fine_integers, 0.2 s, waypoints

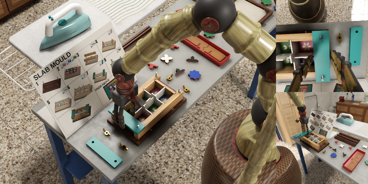R 489 202 931, 0 0 -100, 0 100 0, 58. Base. Camera -156 816 2207, 43 -45 -78, -73 -69 0
48896,20200,93077,35,-31389,-34,5794,0,0,0

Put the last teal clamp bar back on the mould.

48873,20169,94193,41,-31386,-59,5798,0,3,-1
